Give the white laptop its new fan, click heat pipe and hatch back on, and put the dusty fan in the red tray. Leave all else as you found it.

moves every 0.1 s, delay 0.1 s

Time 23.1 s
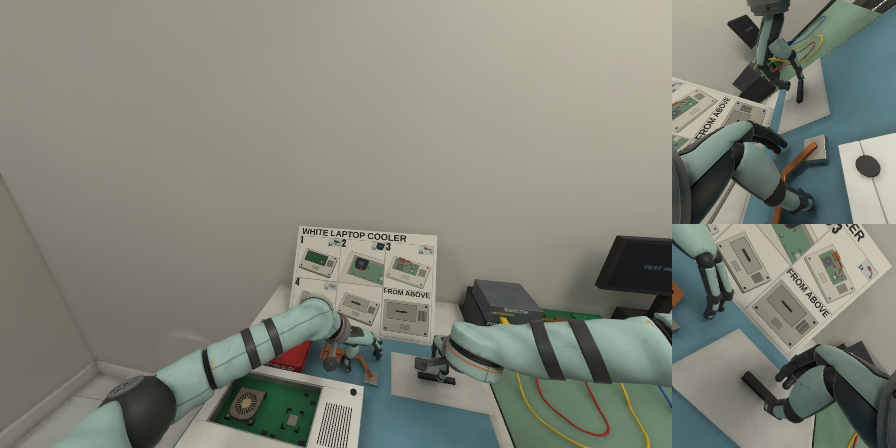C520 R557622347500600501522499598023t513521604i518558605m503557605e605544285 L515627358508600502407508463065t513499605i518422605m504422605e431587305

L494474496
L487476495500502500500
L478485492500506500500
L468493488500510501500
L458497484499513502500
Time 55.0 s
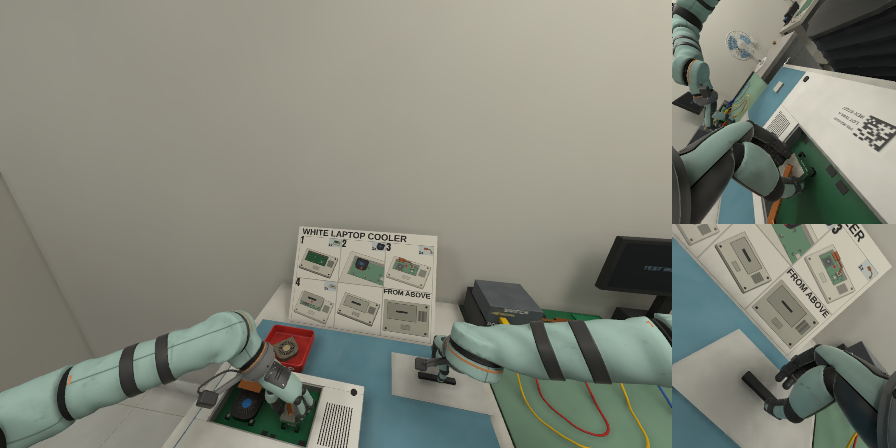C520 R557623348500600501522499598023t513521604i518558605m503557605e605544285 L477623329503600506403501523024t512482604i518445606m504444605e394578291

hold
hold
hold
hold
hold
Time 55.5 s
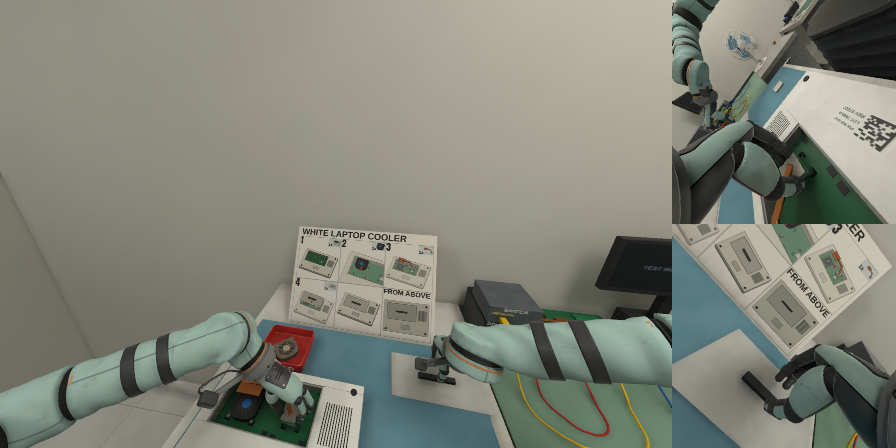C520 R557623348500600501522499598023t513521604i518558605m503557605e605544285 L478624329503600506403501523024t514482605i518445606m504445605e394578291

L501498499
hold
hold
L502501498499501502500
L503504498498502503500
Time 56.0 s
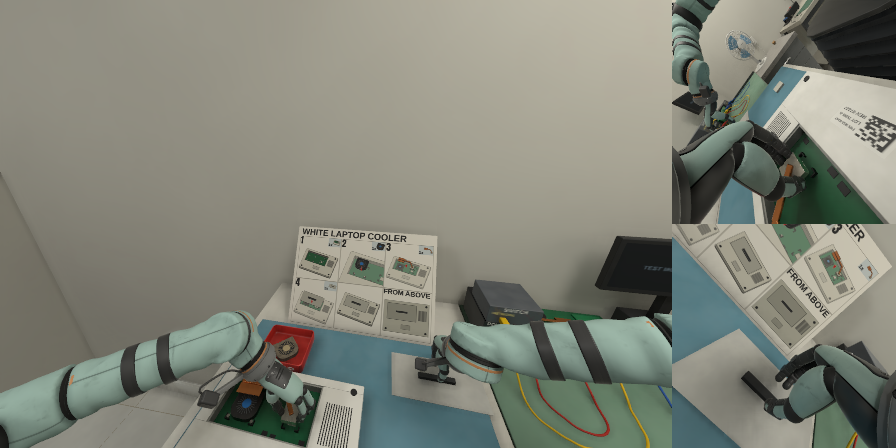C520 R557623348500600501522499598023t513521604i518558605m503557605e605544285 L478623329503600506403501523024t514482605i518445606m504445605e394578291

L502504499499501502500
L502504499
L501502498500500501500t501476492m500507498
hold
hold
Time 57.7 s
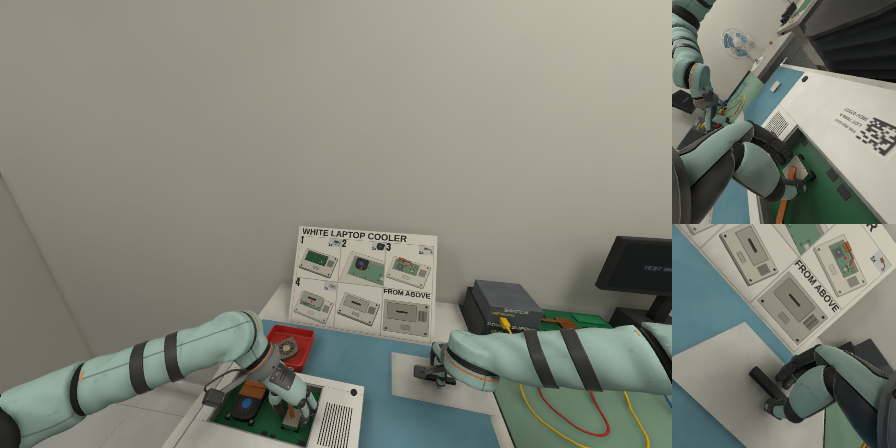C520 R557628348500600501521499598024t513521604i518558605m503557605e605547286 L479624328500600504403499524031t513486605i518443606m504442605e396577293

L493496504499487501500t499500500
L490497505499484501500t499498500m500498500
Rt500498501 L490498505499483501500
L491499504499483501500t500499500
L492499504498484501500
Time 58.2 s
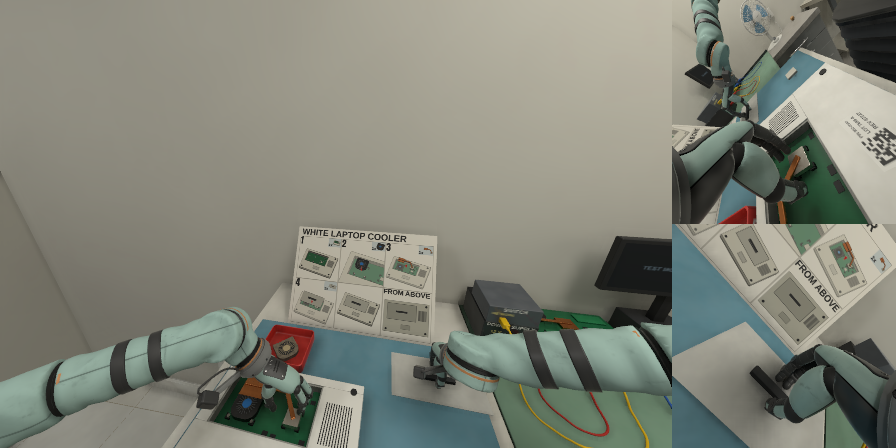C520 R557628348500600501521499598023t512522604i518558605m503557605e605547286 L475622331498600502400498499038t513487605i518435606m504436605e392574291

R501501499t501497500 L492498505498484501500
L492498505499484501500
L492499504499485501500
L493501503499489501500
Rt500497501 L496503501500494501500
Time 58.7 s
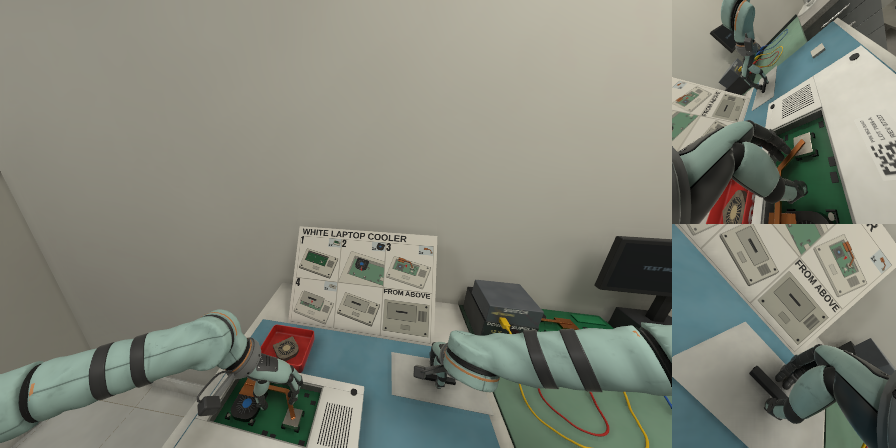C520 R557628348500600501521499598023t513522604i518558605m503557605e605547286 L469622333496600497405495468038t513486605i518435606m504435605e389571288

L499504500
L500505500
L500505500
Rt500496501
Li499499500
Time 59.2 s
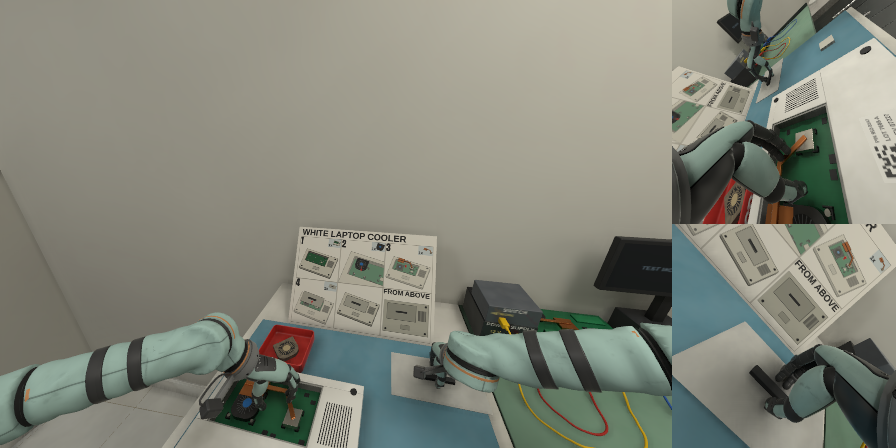C520 R557628349500600501521499598022t513522604i518558605m503557605e605548287 L469623334496600497407496463037t513486605i518436605m504436605e388572288

Rt500495501
Rt500500501i500497500m501498500 L499503499m499499500
Rt500504500i500495500m501496500 L499495500i499498500m499498500
Rt500505500i500495500 L500486500
Rt500506500i500495500m500496501 L499474499
Rt500507500i500495500m500496501 L495468498i501500500m501501500
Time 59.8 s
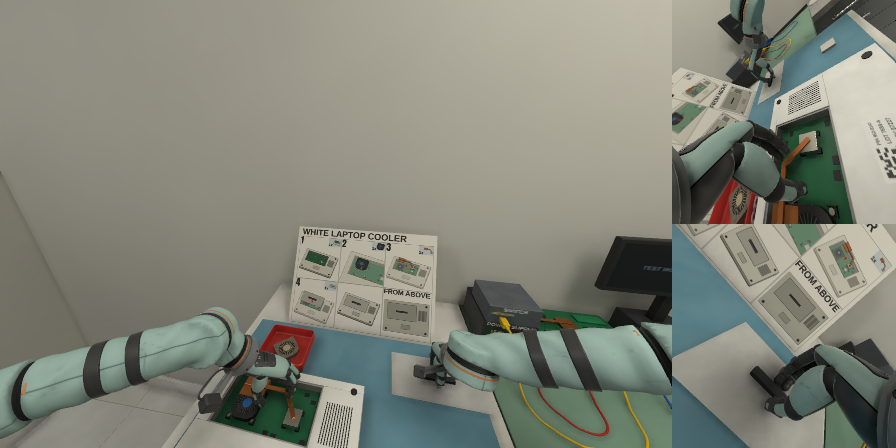C520 R557628348500600501521499598018t512523605i518553605m504554605e605547286 L469619334496600497407495463039t513486605i517435605m503435605e388570288

Rt501508499i500494500m500495500 L482470498500500500500
Rt501510499i500499500m500494500 L468476500500500499500
Rt500511498m500499499 L458482502500500498500i500501500
Rt500509499 L452485503
Rt501507498i499495499m500496499 L450485503500500499500
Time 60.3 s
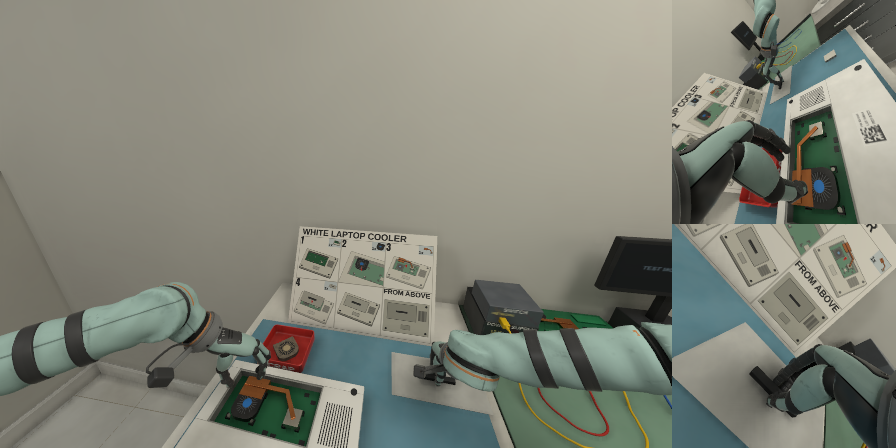C520 R557628348500600501521499598010t512528606i518551606m504551606e605547287 L452606334498600498407497463038t513486605i518435605m504436605e380560279

R502500500t502512496i499490497m500493498 L451485504500500499500
R502493501t502518493i499486495m500491497 L454485503500500499500
R501484500t502520492i499486494m500491496 L457486501
R499474499i499487495 L465488500501500500500
R494469497 L475491499501500499500
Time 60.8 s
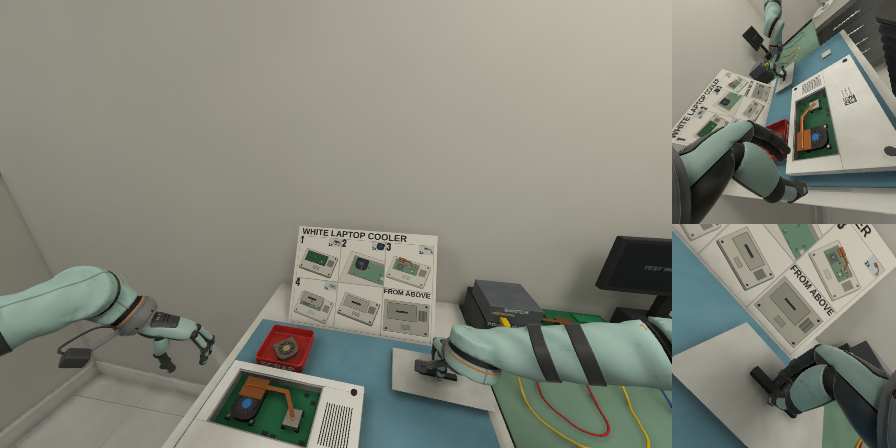C520 R557623348500600501521499598006t512529605i517549605m503549606e605545285 L427598336500600499407499463038t513486605i518436605m504436605e373552264

R483477495m500493497 L486496499
R470488494 L495499500
R459494493 L499500501
R453497492 L499499500
R451499490
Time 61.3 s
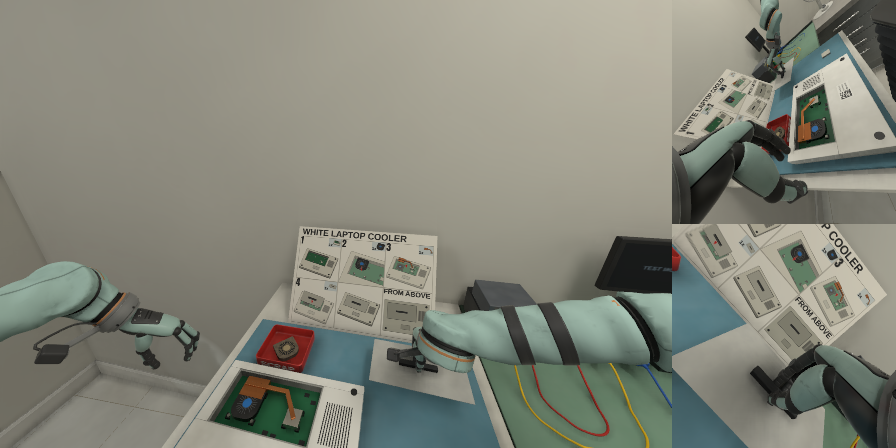C520 R542615346500600501521499598006t513530605i517549606m503549606e598540289 L421597336501600499407500463038t513486605i518436605m504436605e372550262

R450499488
R450500489
R451500491
R450498491
R449496490
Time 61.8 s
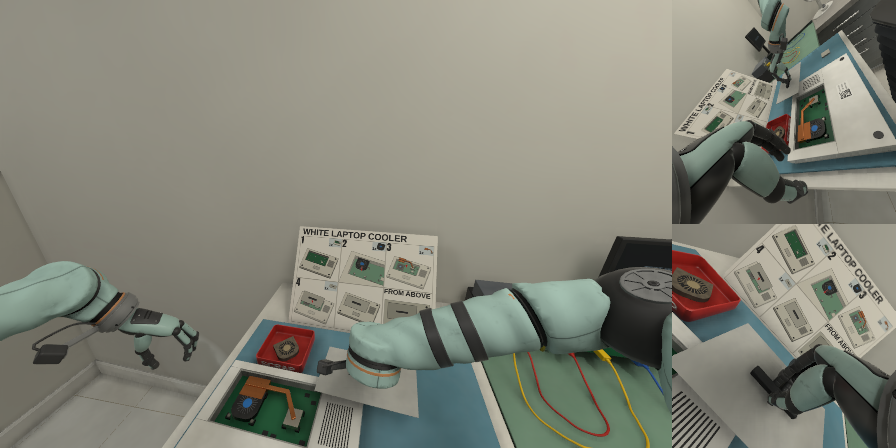C520 R514616341500600501521499598006t513530605i517549606m503549606e576540298 L421597336501600499407500463038t513486605i518436605m504436605e372550262

R450497489501500501500
R452499489
R453500490
R453500490
R453499491t501520493e458513494
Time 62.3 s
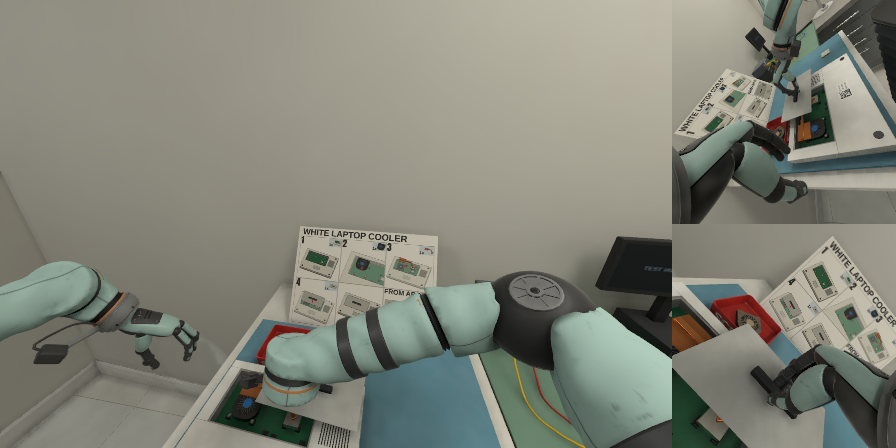C520 R486616336500600501521499598006t513530605i517549606m503549606e551542300 L421597336501600499407500463038t513486605i518436605m504436605e372550262

R456498493
R466500494
R478501494
R491499496
hold
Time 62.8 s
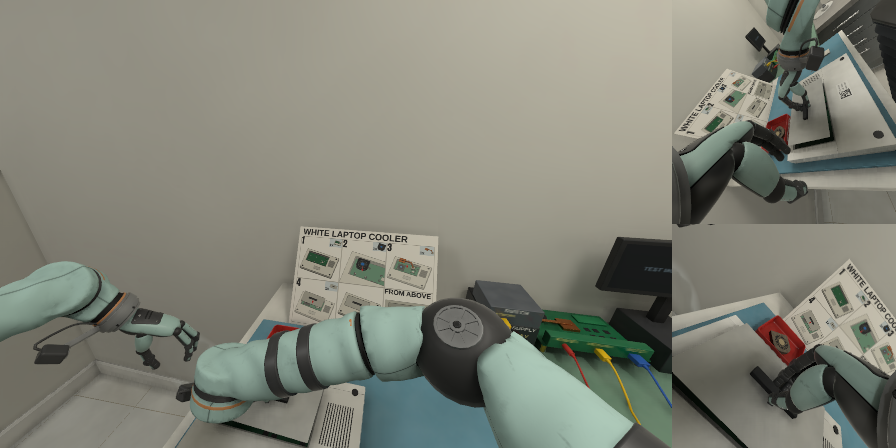C520 R467617333500600501521499598006t512530605i517549606m503549606e532547296 L422597336501600499407500463038t513486605i518436605m504436605e373550262

R501497499
R501498499500500501500
R501498499t501520492
hold
hold
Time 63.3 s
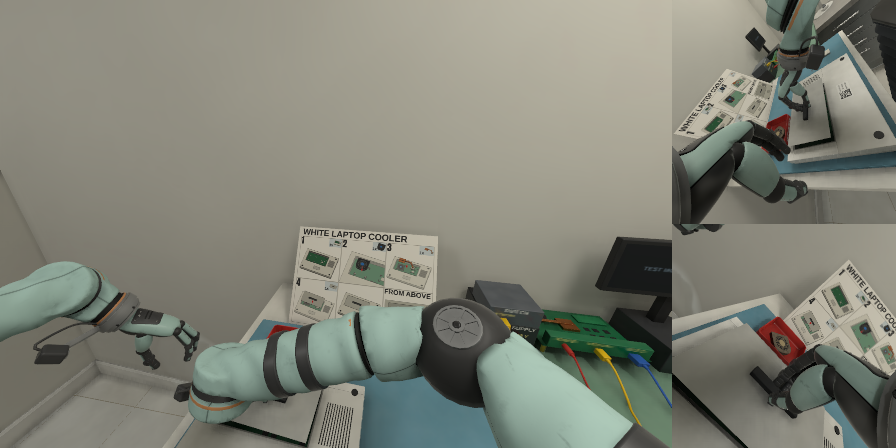C520 R467616333499600502521499598006t512530605i517549606m503549606e531547296 L421597336501600499407500463038t513486605i518436605m504436605e372550262

hold
hold
hold
R502498499 L502498499
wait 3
R501502499500499500500
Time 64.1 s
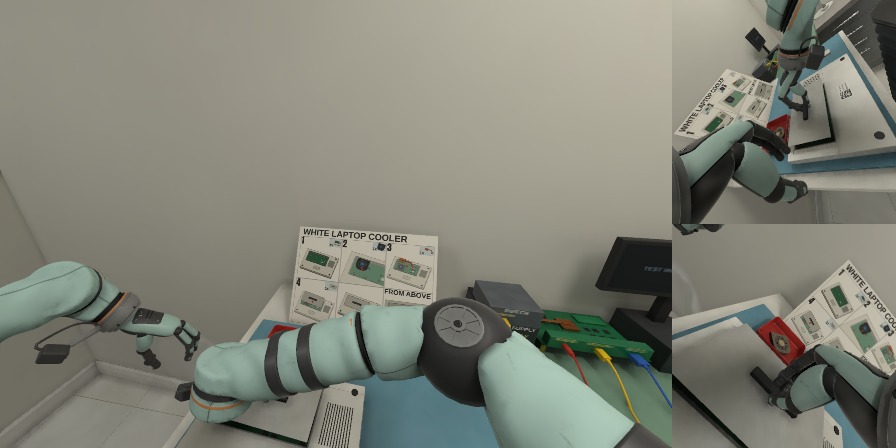C520 R467616333499600502521499598006t512530605i517549606m503549606e532547296 L422597336501600499407500463038t513486605i518436605m504436605e372550262

R501506499
R501507499501499500500
R501506500
R501504499
R500503499
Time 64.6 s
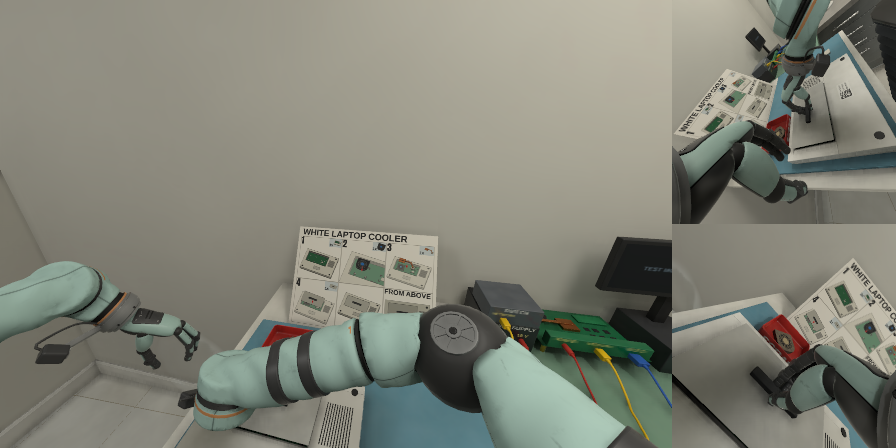C520 R467620333499600502520498598006t512530605i517549606m503549606e531549296 L422597336501600499407500463038t513486605i518436605m504436605e372550262

hold
R501500498
hold
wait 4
R501499498
Rt500520492
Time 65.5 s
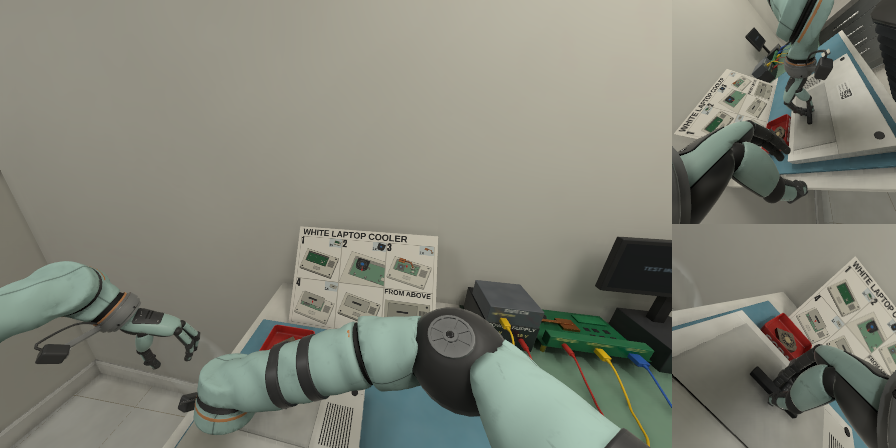C520 R467622333499600502520498598006t512530605i517549606m503549606e531550296 L422597336501600499407500463038t513486605i518436605m504436605e372550262

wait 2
Rt500510497i500493498m501496499
Rt501500500i500499500m500499500
Rt500499500i500501500m500501500
Rt500499500i500501500m500501500
Rt500498499i500502499m500502499
Rt500498499i500503499m500503499
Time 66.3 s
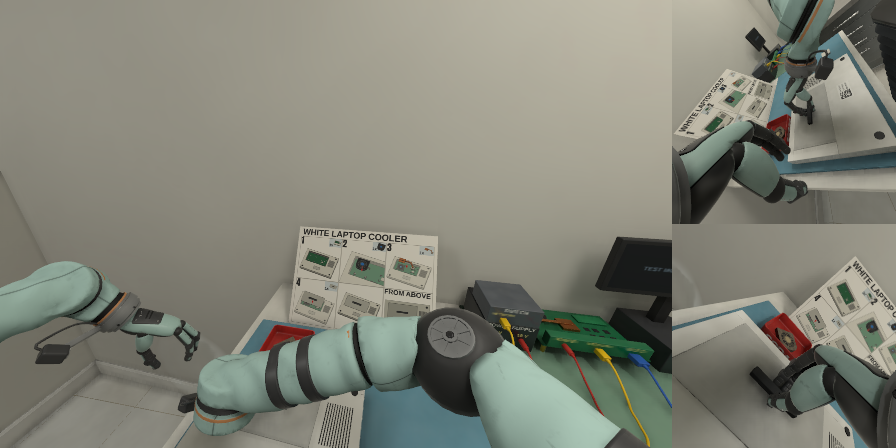C520 R467622333499600502520498598010t512528605i517551606m503551606e531550296 L422597336501600499407500463038t513486605i518436605m504436605e372550262

Rt500492499i500508499m500508499
Rt501494500i500506500m500505500
Rt501496500i500503500
Rt501500500m501500500
Ri500499500
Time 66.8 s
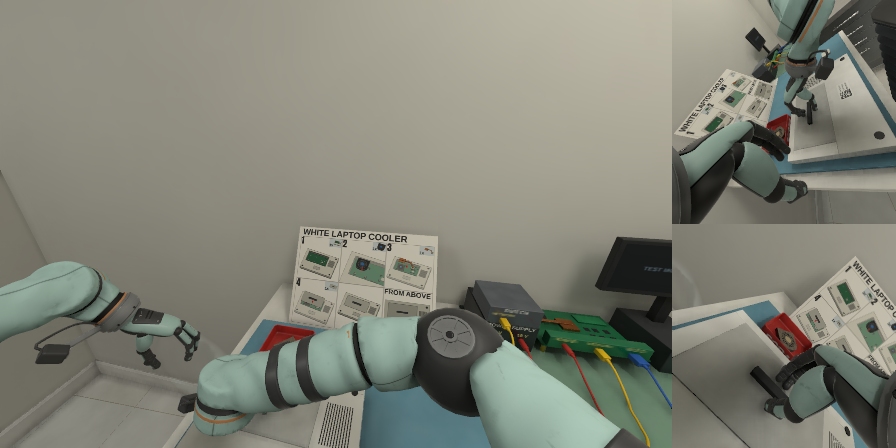C520 R467622333499600502520498598023t513522604i518558605m503557606e531550296 L422597336501600499407500463038t513486605i518436605m504436605e372550262

hold
R502499499
R502501498500501499500
R502502498
R502503498
R502503498499501500500
R501503499 L501499499
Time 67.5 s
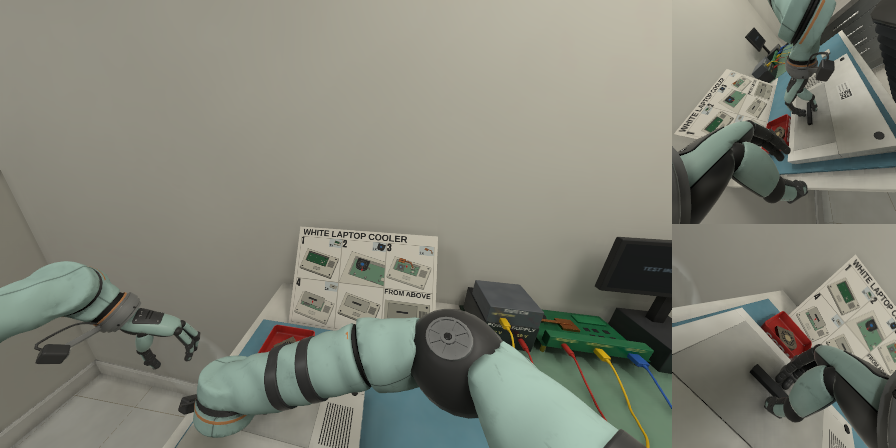C520 R467622333500600502521498598021t514523604i517557605m504557605e531550296 L422597336501600499407500463038t513486605i518436605m504436605e372550262

Rt498498501
R501503499t498497501
hold
Rt498490500i500506500m500506500
R501501499t498483500i500511500m500511500
R501500499t498481500i500511500m500513500
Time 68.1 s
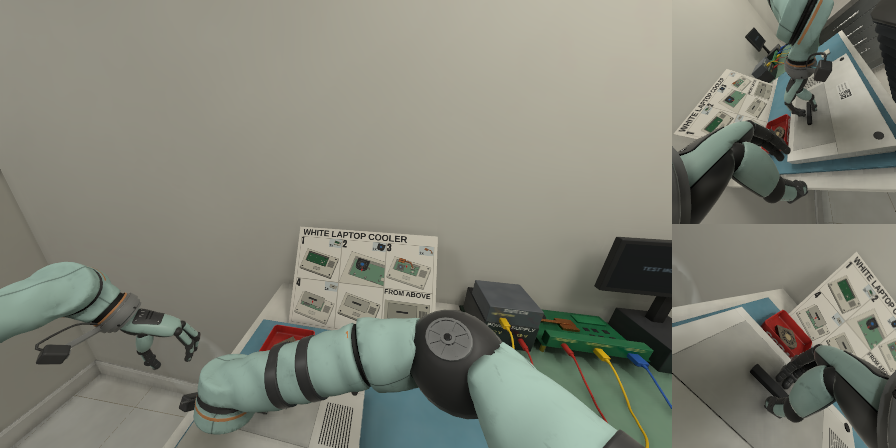C520 R467622333500600501522499598024t513522604i518559605m504559605e530551297 L422598337501600499407500463038t513486605i518436605m504436605e372550262

R501499498t498482500i500509500m500511500
R501494498t499487499i500503500
R501486499i501500500
R502476499t501506500i500497500m500499500
R502467498t502516501i500494500m500495500
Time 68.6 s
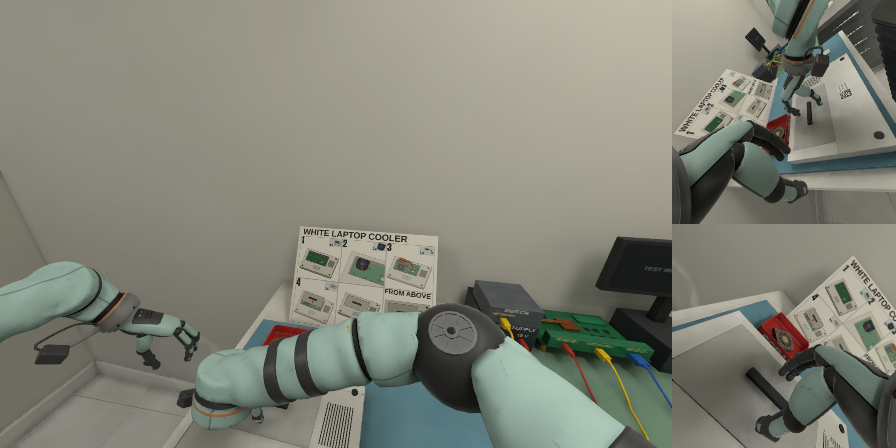C520 R467618332500600501521499598055t511502603i518568605m504572605e531548296 L422597336501600499407500463038t513486605i518436605m504436605e372550262

R508464492t501505501i500499500m500496500e510477500
R518466485m500499500e519476502
R527471477t500499500i500503500m500499500e527474502
R533475470e530474501
R536480467
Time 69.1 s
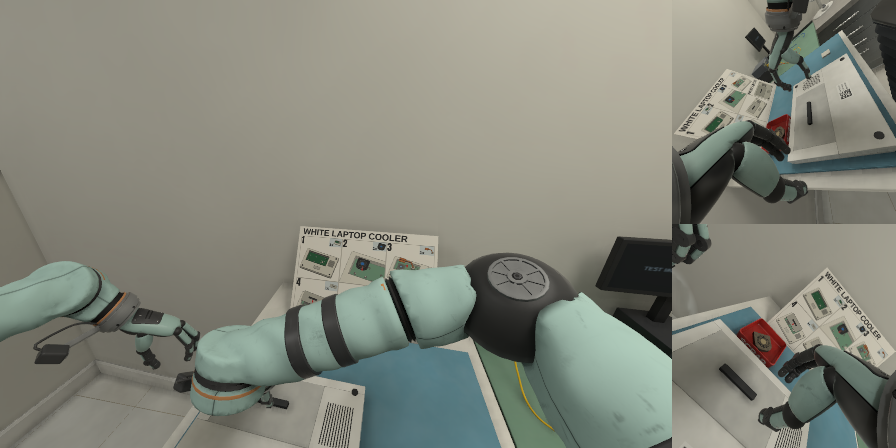C520 R476601325500600502521498598045t513510605i518567605m504568605e540534296 L422597336501600499407500463038t513486605i518436605m504436605e372550262

R536482468
R531486472
R524488478
R516492486
R507496493
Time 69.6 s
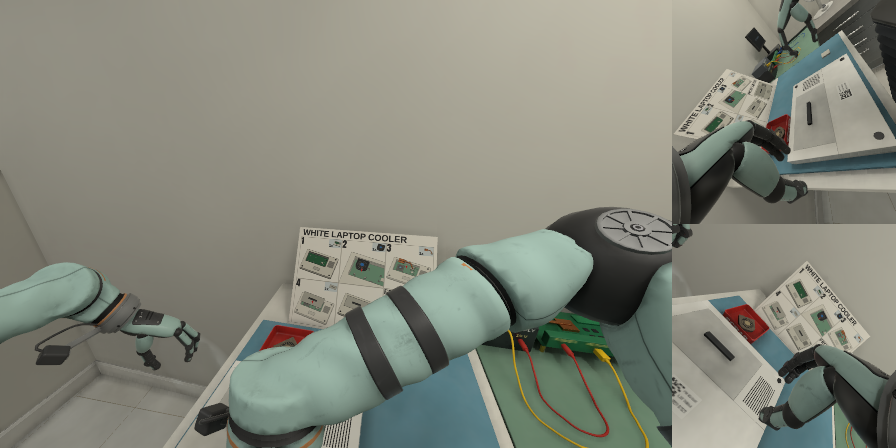C520 R492594311499600502521498598044t513511605i518568605m504568605e555523295 L421598337501600499407500463038t513486605i518436605m504436605e372550262

hold
hold
hold
hold
hold
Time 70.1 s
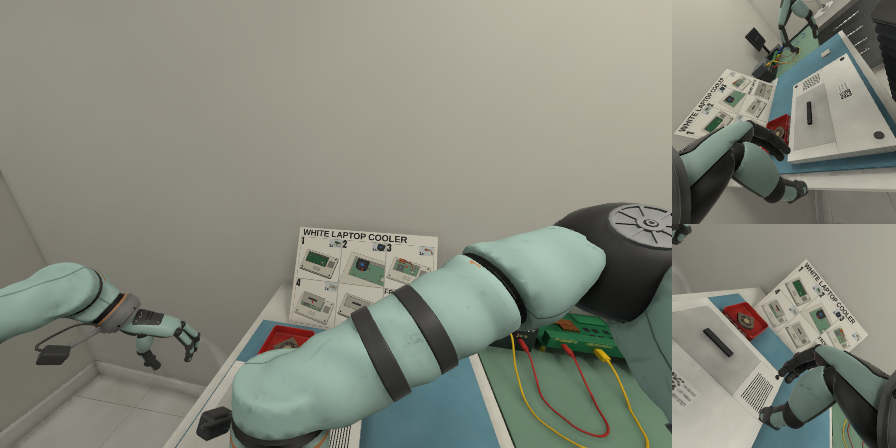C520 R493593310500600501521499598044t513511605i518568605m504568605e556522295 L422598336501600499407500463038t513486605i518436605m504436605e372550262

hold
hold
hold
hold
hold
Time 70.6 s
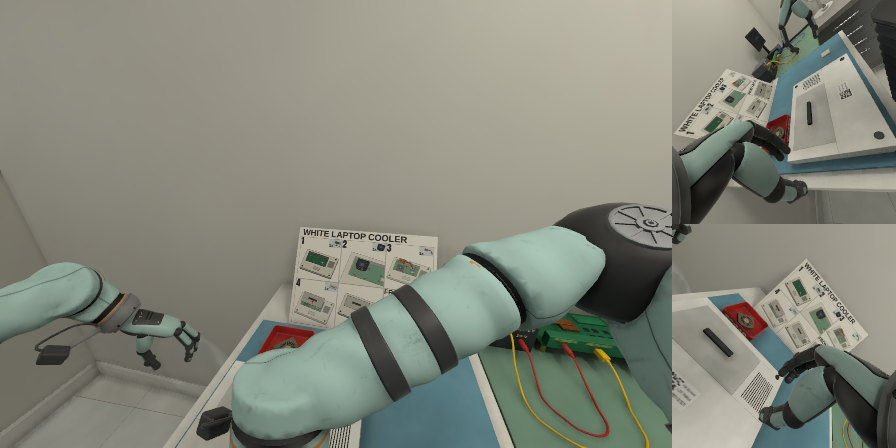C520 R493594310500600501521499598044t513511605i518568605m504568605e556522295 L422598336501600499407500463038t513486605i518436605m504436605e372550262

done
